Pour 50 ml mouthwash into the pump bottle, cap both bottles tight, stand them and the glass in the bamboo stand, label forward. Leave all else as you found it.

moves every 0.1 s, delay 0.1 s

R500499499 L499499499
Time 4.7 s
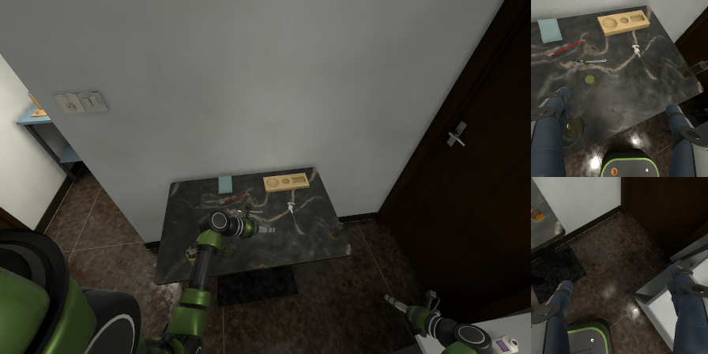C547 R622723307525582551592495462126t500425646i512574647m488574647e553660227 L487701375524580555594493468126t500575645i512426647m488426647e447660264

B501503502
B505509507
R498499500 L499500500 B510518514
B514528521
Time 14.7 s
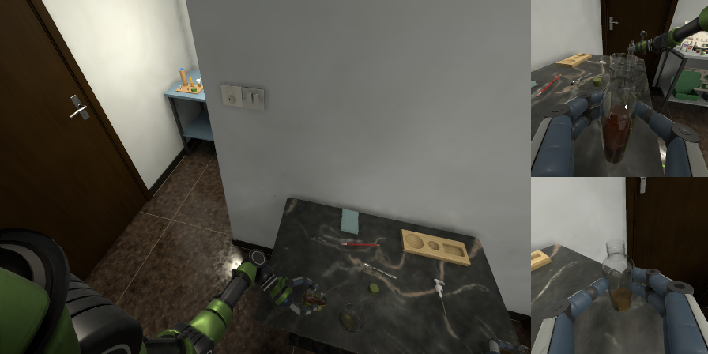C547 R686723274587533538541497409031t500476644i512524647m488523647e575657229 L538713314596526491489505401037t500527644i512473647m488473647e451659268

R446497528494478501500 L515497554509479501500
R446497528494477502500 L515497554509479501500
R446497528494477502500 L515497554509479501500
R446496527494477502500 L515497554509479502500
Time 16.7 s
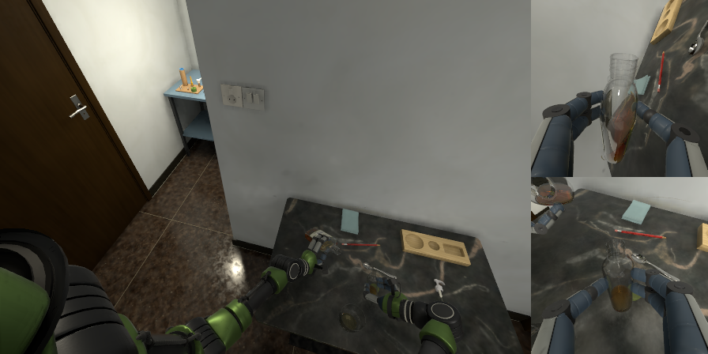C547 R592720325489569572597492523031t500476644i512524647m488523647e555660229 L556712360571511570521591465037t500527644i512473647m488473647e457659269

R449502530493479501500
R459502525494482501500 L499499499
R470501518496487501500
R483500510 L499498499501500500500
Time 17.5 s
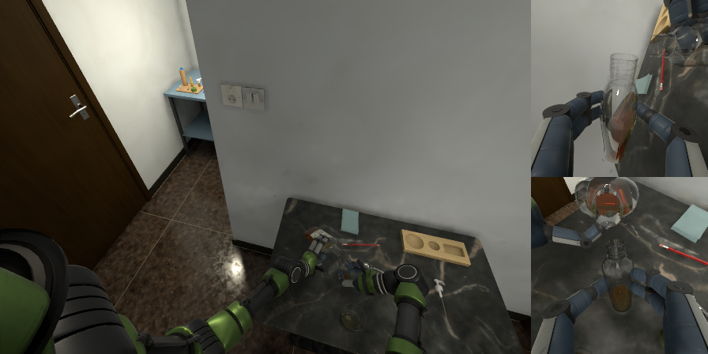C547 R573721337470575559587496550031t500476644i512524647m488523647e561658241 L557711359571509570518593469037t500527644i512473647m488473647e457659268

L500500499
L501499498502500501500
L502498496504500502500
L503496495508501505500
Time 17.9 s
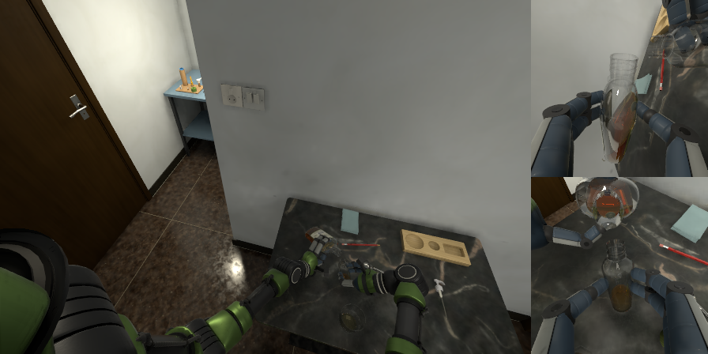C547 R573722337470575559587496550031t500476644i512524647m488523647e561658241 L557712359571509570518594470037t500527644i512473647m488473647e457659268

L504496494511501506500
L503496495512501507500
L502496496511500506500
Rt500531486i500472488m500472488 L501496498508500505500
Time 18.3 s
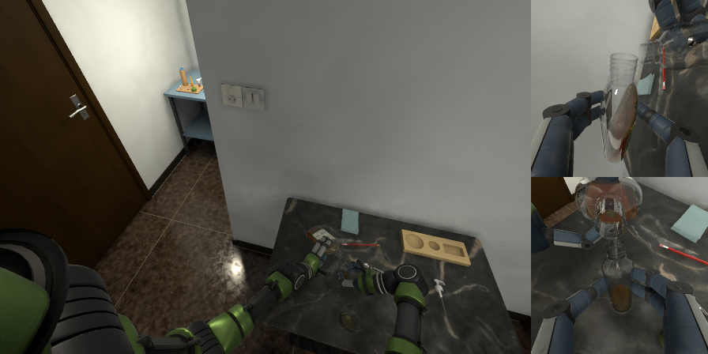C547 R573722337470575559587496550031t500476644i512524647m488523647e561658241 L558711358571506570511598481037t500527644i512473647m488473647e457659267

L500496498506500503500t500467485m500527490
hold
hold
hold
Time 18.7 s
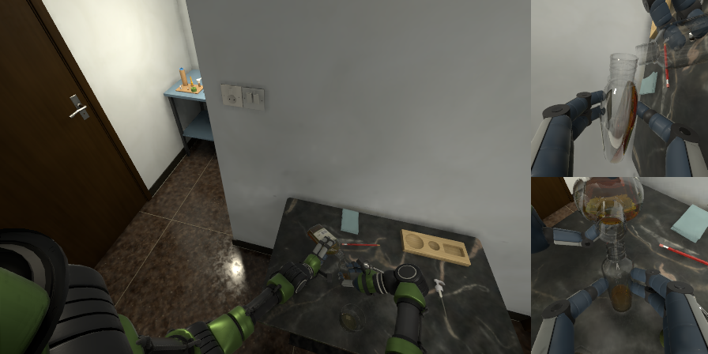C547 R573722337470575559587496550031t500476644i512524646m488523647e561658241 L559710357571504571508599487036t500527644i512473647m488473647e457659267

hold
hold
hold
L499498500502500501500
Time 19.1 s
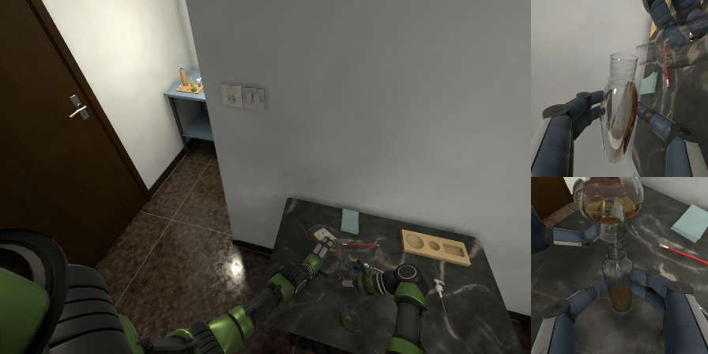C547 R573722337470575559587496550031t500476644i512524646m488523647e561658241 L559710357571503571508599488037t500527644i512473647m488473647e457659267

L499497499503500502500
L500497499504500503500
L500497499504500503500
L500496499504500503500
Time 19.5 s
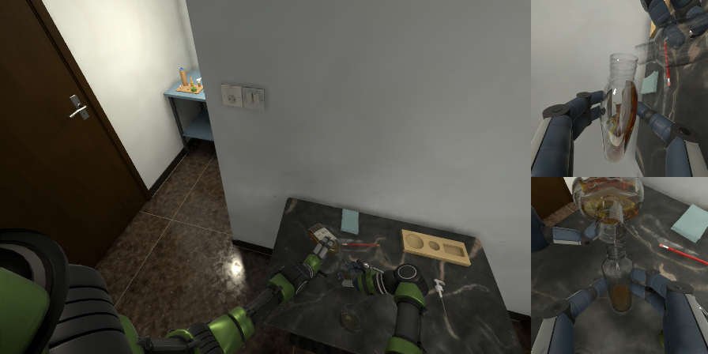C547 R573722337470575559587496550031t500476644i512524646m488523647e561658241 L559709357571503571505599491037t500527644i512473647m488473647e457659267

L499496499504500502500
hold
hold
hold
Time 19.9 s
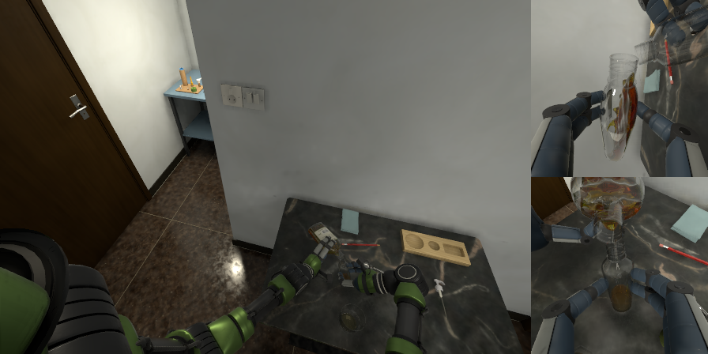C547 R573722337470575559587496550031t500476644i512524646m488523647e561658241 L559708357571502571503600495037t500527644i512473647m488473647e457659266

hold
hold
hold
L499498499501500501500
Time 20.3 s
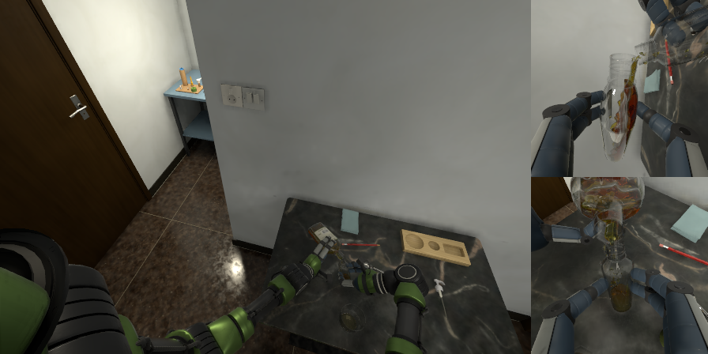C547 R573722337470575559587496550031t500476644i512524646m488523647e561658241 L559708357571502571503600495037t500527644i512473647m488473647e457659266

hold
hold
hold
L500499500501500500500
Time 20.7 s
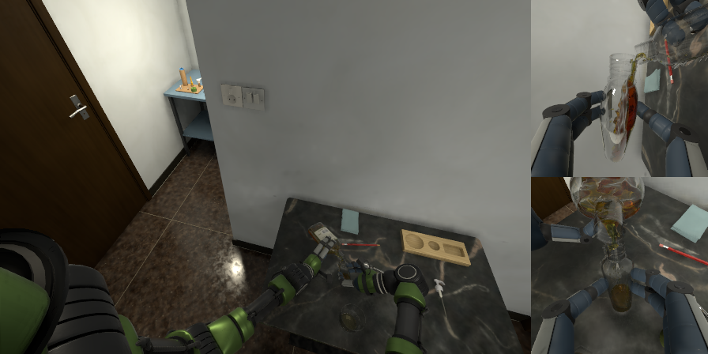C547 R573722337470575559587496550031t500476644i512524646m488523647e561658241 L559708357571502571502600495037t500527644i512473647m488473647e457659266

hold
hold
L499499499
hold
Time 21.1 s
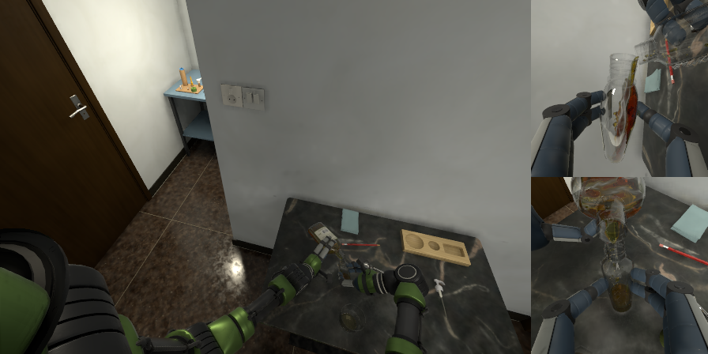C547 R573722337470575559587496550031t500476644i512524646m488523647e561658241 L559708357571501571502600496037t500527644i512473647m488473647e457659266

hold
hold
hold
hold
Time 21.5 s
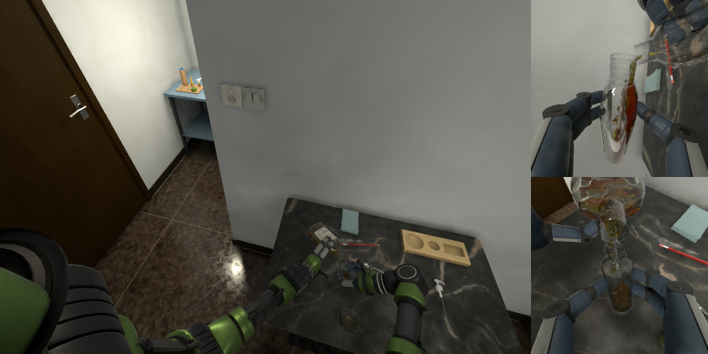C547 R573722337470575559587496550031t500476644i512524646m488523647e561658241 L559708357571501571502600496037t500527644i512473647m488473647e457659266

hold
hold
L499498499
hold
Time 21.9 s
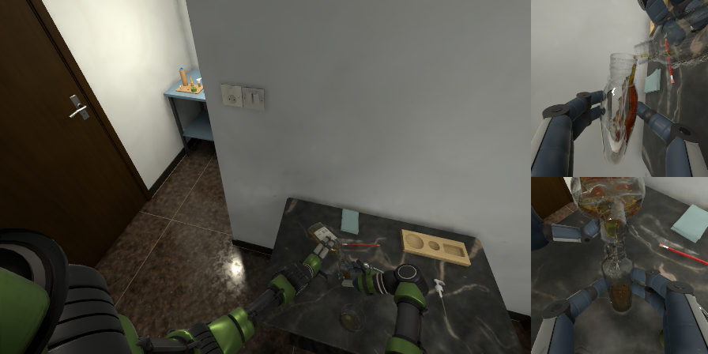C547 R573722337470575559587496550031t500476644i512524646m488523647e561658241 L559708357571501571502600496037t500527644i512473647m488473647e457659266

hold
hold
hold
L499499499501500500500
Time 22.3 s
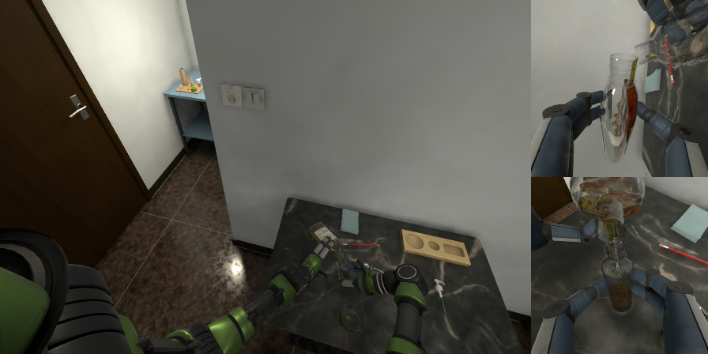C547 R573722337470575559587496550031t500476644i512524646m488523647e561658241 L559708357571501571502600496037t500527644i512473647m488473647e457659266

hold
L499499499501500501500
hold
L500498499
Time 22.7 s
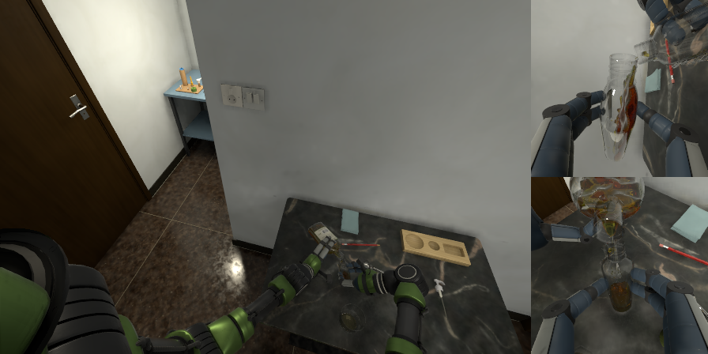C547 R573722337470575559587496550031t500476644i512524646m488523647e561658241 L559708357571501571502600497037t500527644i512473647m488473647e457659266

L500498499501500500500
hold
hold
hold
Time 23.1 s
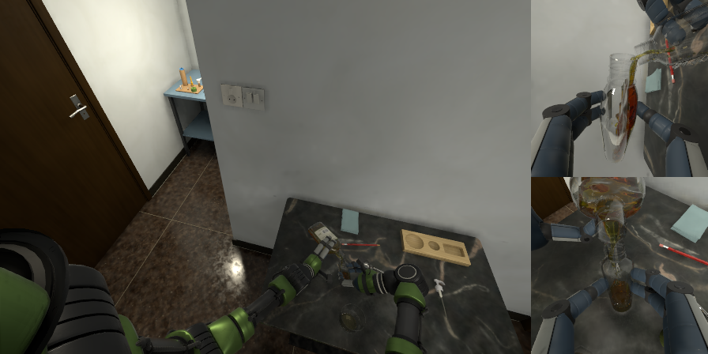C547 R573722337470575559587496550031t500476644i512524646m488523647e561658241 L559708357571501571501600497037t500527644i512473647m488473647e457659266

hold
hold
hold
hold
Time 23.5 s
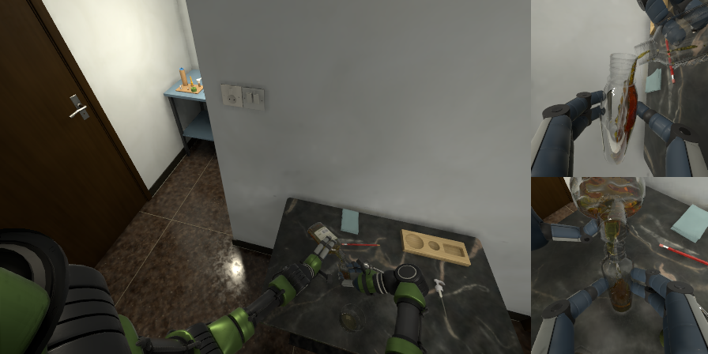C547 R573722337470575559587496550031t500476644i512524646m488523647e561658241 L559708357571501571501600497036t500527644i512473647m488473647e457659266

hold
hold
hold
L499498500501500500500
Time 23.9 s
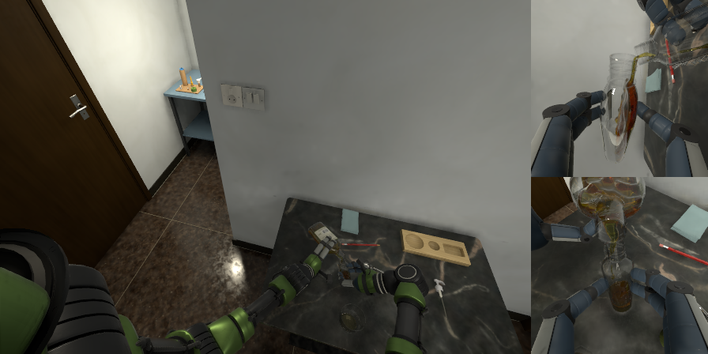C547 R573722337470575559587496550031t500476644i512524646m488523647e561658241 L559708357571501571501600497037t500527644i512473647m488473647e457659266

hold
hold
L499499499
hold
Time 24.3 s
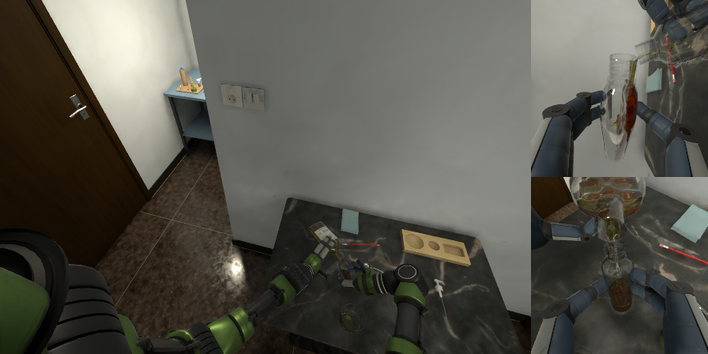C547 R573722337470575559587496550031t500476644i512524646m488523647e561658241 L559708357571501571501600498037t500527644i512473647m488473647e457659266

hold
Rt500530487i500471488m500472487
hold
hold
